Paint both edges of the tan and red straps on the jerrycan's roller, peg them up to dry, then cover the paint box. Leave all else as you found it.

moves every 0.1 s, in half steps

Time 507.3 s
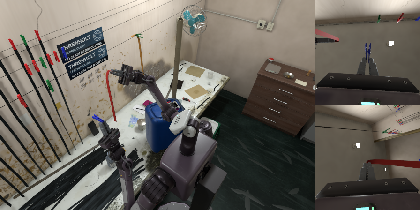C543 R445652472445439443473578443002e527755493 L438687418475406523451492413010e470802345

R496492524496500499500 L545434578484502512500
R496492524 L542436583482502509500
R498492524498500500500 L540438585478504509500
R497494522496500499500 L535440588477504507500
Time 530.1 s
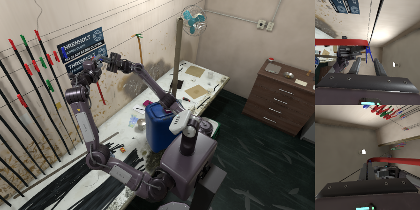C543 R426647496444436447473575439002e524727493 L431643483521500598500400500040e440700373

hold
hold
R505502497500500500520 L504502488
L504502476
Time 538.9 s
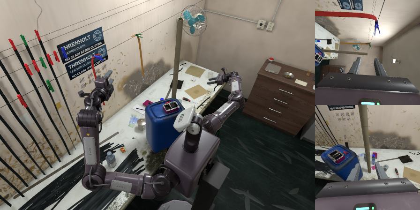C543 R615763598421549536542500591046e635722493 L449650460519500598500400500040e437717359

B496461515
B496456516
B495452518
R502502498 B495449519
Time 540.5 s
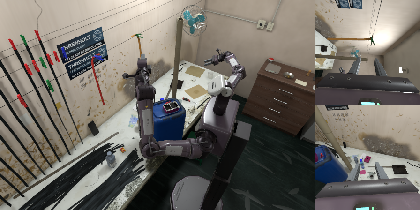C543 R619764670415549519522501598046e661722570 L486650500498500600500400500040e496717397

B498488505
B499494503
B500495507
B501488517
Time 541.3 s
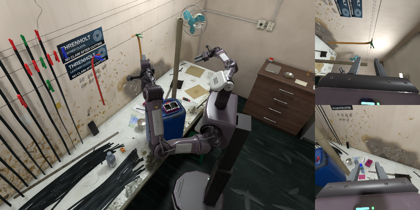C543 R594764684413549506507500600046e650722592 L486650497484500599500400500040e511717397

B504452568
B505450571
B505451571
B505453568
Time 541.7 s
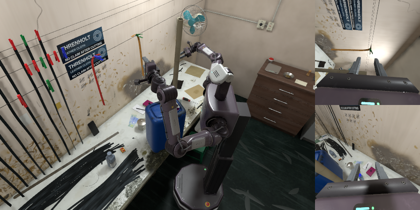C543 R552764697414549487486500599046e626722619 L487650491463500593500400500040e532717399

B504457562
B504463553
B503470543
B502478531
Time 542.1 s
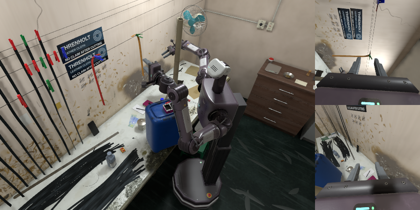C543 R517764700417549473469501595046e604722635 L488650486448500585500400500040e548717403

B500487518
hold
hold
hold
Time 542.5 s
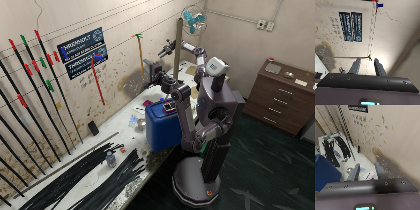C543 R511764700418549471466500594046e600722638 L488650485445500584500400500040e551717404

hold
hold
hold
hold
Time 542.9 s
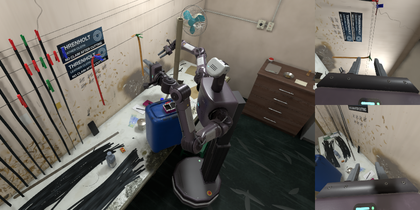C543 R511764700418549471466501594046e599722638 L488650485445500584500400500040e551717404

hold
hold
hold
hold
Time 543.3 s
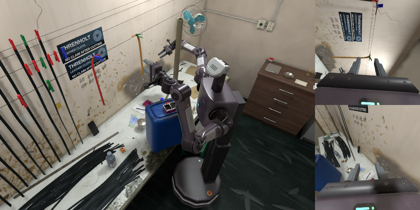C543 R511764700418549471466500594046e599722638 L488650485445500584500400500040e551717404

hold
hold
hold
hold
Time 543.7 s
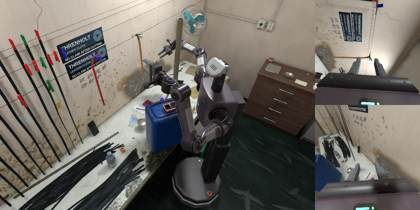C543 R511764700418549471466500594046e599722638 L488650485445500584500400500040e551717404

hold
R502506498e500506500 L504508499e500506500
R502516498e500514500 L504516499e500514500
R502524498e500524500 L503524496e500522502
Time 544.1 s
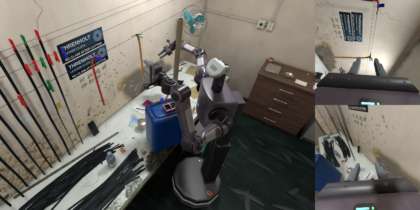C543 R511765700418549471466500594046e599724638 L488652485445500584500400500040e551718404

R502532498e500532500 L503532496e500532502
R503538496e500538500 L505540497e500538500
R505546497e500542500 L505548497e500544498
R504550499e500544500 L505552497e501548496
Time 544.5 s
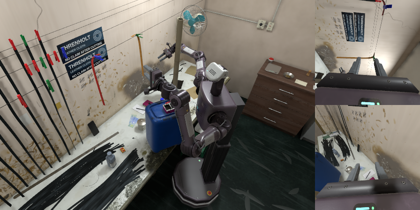C543 R511774700418549471466500594046e599732638 L488661485445500584500400500040e551727403

R502544498e498542500 L505546497e500544498
R502540498e500540500 L502540498e500538502
R503538496e500540500 L502538498e500538502
R503544496e500542500 L505544497e500542500
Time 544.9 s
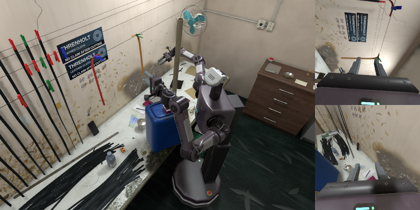C543 R511784700418549471466500594046e599741638 L488670485445500584500400500040e551737403

R502544498e500542500 L505546497e500544500
R504540499e500540500 L505542497e500540500
R504538499e500540500 L504540499e500538500
R502538498e500540500 L503540496e500538502
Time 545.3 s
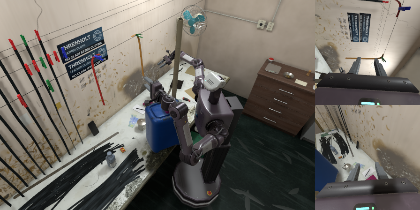C543 R511793700418549471466500594046e599751638 L488680485445500584500400500040e551746403

R502540498e498540500 L503542496e500540502
R502540498e500540500 L504540499e500538502
R503540496e500540500 L504542499e500540500
R502542498e500540500 L505544497e500542500
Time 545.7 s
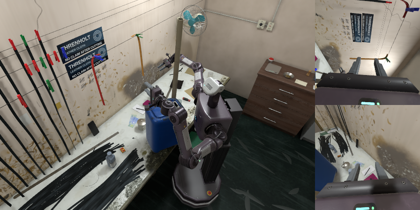C543 R511803700418549471466500594046e599760638 L488689485445500584500400500040e551755403

R502538498e500538500 L503540496e500538500
R503540496e500538500 L503540496e500538500
R502540498e500540500 L504540499e500538502
R502538498e500540500 L505540497e500538502
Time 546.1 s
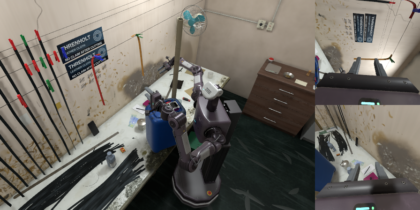C543 R511811700418549471466500594046e599769638 L488698485445500584500400500040e551764403

R504540499e500540500 L503542496e500540502
R502542498e500542500 L502544498e500542500
R502542498e498542500 L502544498e500542500
R502542498e500540500 L505542497e500540500
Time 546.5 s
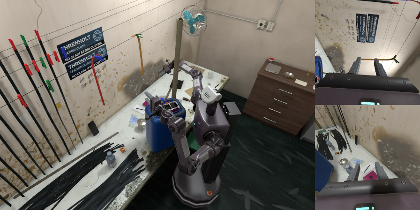C543 R511821700418549471466500594046e599778638 L488707485445500584500400500040e551773403

R502538498e500538500 L505540497e500538502
R502534498e500536500 L504534499e500534502
R502526498e500532498 L502526498e499526506
R502516498e500522498 L502518498e499516504
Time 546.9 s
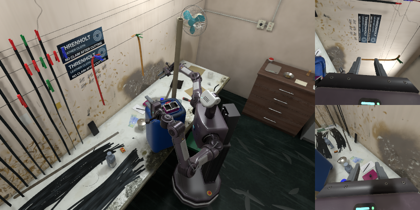C543 R511828700418549471466500594046e599786638 L488715485445500584500400500040e551781404

Le500508502
R504502499
hold
hold
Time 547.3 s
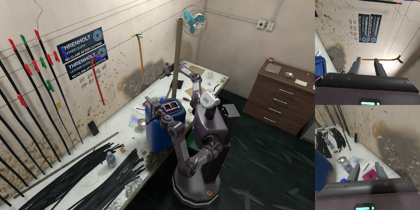C543 R511829700418549471466500594046e599787638 L488715485445500584500400500040e551782404

hold
hold
R502504498 L505506497
R502512498e500510500 L505514497e500512500
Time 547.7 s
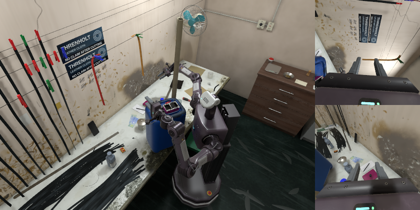C543 R511829700418549471466500594046e599788638 L488716485445500584500400500040e551782404

R502522498e500522500 L503522496e500520500
R500530498e500530500 L502530498e500528502
R502536498e500536500 L502538498e500536500
R502542498e500540500 L504546499e500544498
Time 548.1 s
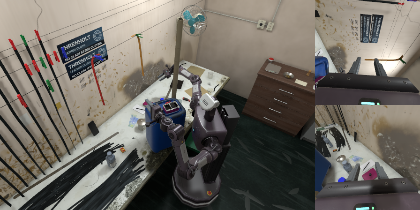C543 R511836700418549471466501594046e599794638 L488722485445500584500400500040e551789404

R502548498e500542500 L503550496e500546498
R502546498e500542500 L503546496e500544498
R502540498e500540500 L504542499e500540500
R502538498e500538500 L504540499e500538502
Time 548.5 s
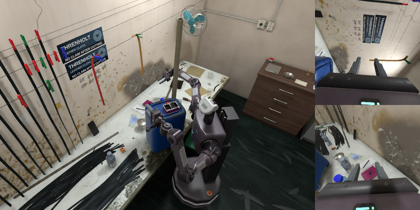C543 R511846700418549471466500594046e599803638 L488732485445500583500400500040e551799403

R502540498e500538500 L504540499e500538500
R502538498e500538500 L502538498e500536500
R502540498e500538500 L503540496e500538500
R502536498e500536500 L503536496e500536502
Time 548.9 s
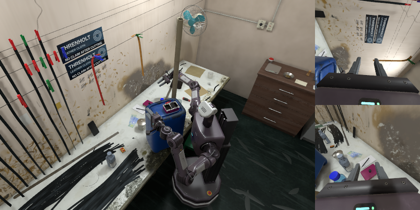C543 R511855700418549471466500594046e599812638 L488741485445500584500400500040e551807403

R502536498e500538500 L502540498e500538500
R502542498e500540500 L504544499e500542500
R502542498e500540500 L502542498e500540500
R502538498e500538500 L502538498e500536502
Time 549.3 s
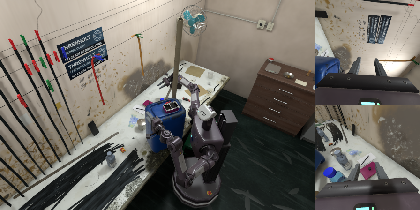C543 R511863700418549471466500594046e599821638 L488750485445500584500400500040e551816403

R502534498e500536500 L503538496e500536502
R502538498e500538500 L505540497e500538500
R502538498e500538500 L504540499e500538500
R502540498e498538500 L502540498e500538500
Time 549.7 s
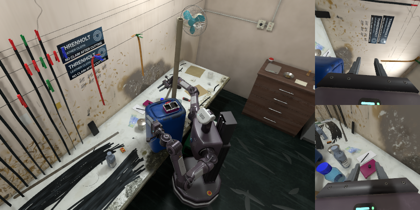C543 R511872700418549471466500594046e599829638 L488758485445500584500400500040e551825403

R502538498e498538500 L502538498e500536502
R500538498e500540500 L503540496e500538500
R502542498e500540500 L502544498e500542500
R502540498e500538500 L502540498e500538500
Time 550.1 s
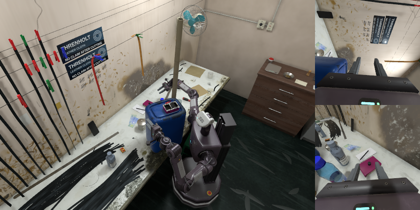C543 R511881700418549471466500594046e599838638 L488767485445500584500400500040e551833403

R500536498e500538500 L504538499e500536502
R502542498e500540500 L504542499e500540500
R502540500e500540500 L502542498e500540500
R502536500e500538500 L503536496e500536502
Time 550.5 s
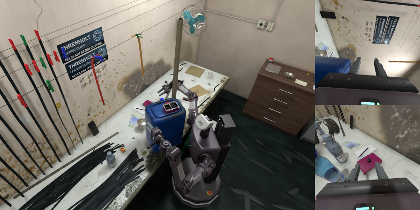C543 R511890700418549471466500594046e599847638 L488776485445500584500400500040e551842403

R502530498e500534500 L503530496e499530504
R502520498e500526498 L502522498e499520504
R502510498e500514500 L502512498e500510502
hold
